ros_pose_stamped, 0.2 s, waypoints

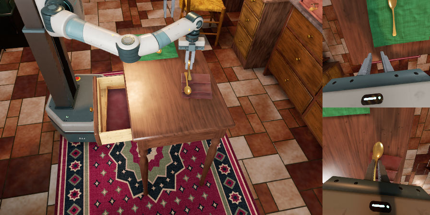R 741 -320 199, 0 -9 -100, 100 -4 1, 13. L 647 111 249, 0 0 -100, -99 -15 0, 33. Base. Camera 546 -1385 1122, 3 64 -76, 100 -2 2
right_pose: {position: {x: 0.7406, y: -0.3200, z: 0.1990}, orientation: {x: 0.719, y: 0.694, z: -0.030, w: 0.033}}
right_gripper: {position: 0.0129}
left_pose: {position: {x: 0.6469, y: 0.1108, z: 0.2491}, orientation: {x: -0.759, y: 0.651, z: 0.000, w: 0.001}}
left_gripper: {position: 0.0330}
base: {forward: 0.0000, left: 0.0000, turn_left: 0.000}

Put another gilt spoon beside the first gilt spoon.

right_pose: {position: {x: 0.7021, y: -0.2578, z: 0.2022}, orientation: {x: 0.704, y: 0.710, z: -0.022, w: 0.022}}
right_gripper: {position: 0.0000}
left_pose: {position: {x: 0.6472, y: 0.1107, z: 0.2487}, orientation: {x: -0.759, y: 0.651, z: 0.001, w: 0.001}}
